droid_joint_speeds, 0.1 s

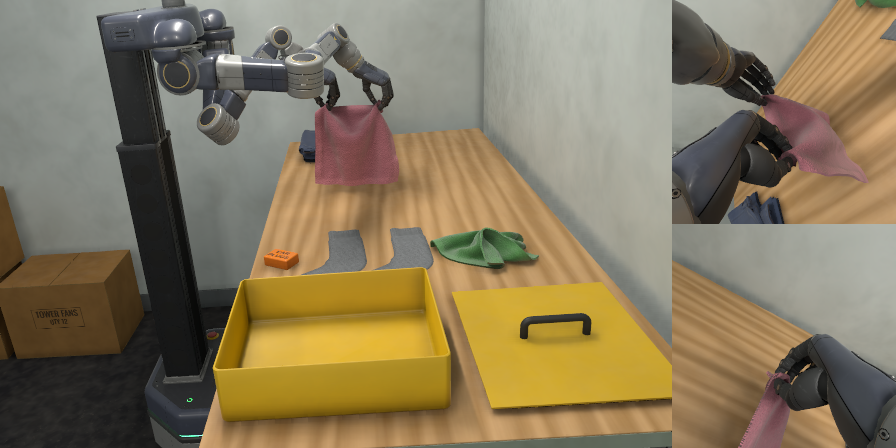R joints 4 85 -80 77 50 -78 79, 563 96 268, 0 21 -98, 100 -2 0, 1, tips 17 43 122, 21 60 125, 4 58 124, -13 55 122, -28 57 109. L joints 100 -56 -123 124 -62 -96 -33, 409 100 272, 2 21 -98, -99 11 0, 1, tips 14 -42 122, 21 -59 126, 3 -56 125, -12 -52 121, -28 -54 109. Torso joints 625. Base. Camera 484 -1746 639, -4 93 -38, 100 1 -8

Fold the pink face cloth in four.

[0.08, 0.12, 0.18, 0.01, 0.18, -0.01, -0.21, 1.00, 0.000, 0.000, 0.000, 0.000, 0.000, 0.000, 0.000, 0.000, 0.000, 0.000, 0.000, 0.000, 0.000, 0.000, 0.000, -0.02, -0.38, -0.16, -0.15, -0.47, 0.05, -0.05, 1.00, 0.000, 0.000, 0.000, 0.000, 0.000, 0.000, 0.000, 0.000, 0.000, 0.000, 0.000, 0.000, 0.000, 0.000, 0.000, 0.004, 0.000, 0.000, 0.00]
